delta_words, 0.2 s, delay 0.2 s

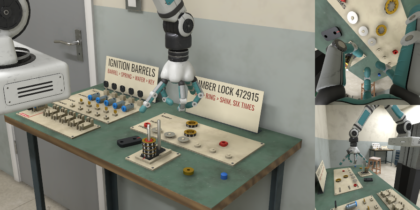R 55 474 1233, 0 100 0, 71 0 -70, 43, tips 0 -30 133, 113 -37 129, 17 23 132, -18 24 133, -113 -36 129. Base. Camera 593, -1 35 94, 100 1 0

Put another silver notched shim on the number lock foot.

R right 19 down 73 away 21 cw 18 open 1t500500500i501500499m500500500r500500500l500500500 B500500500
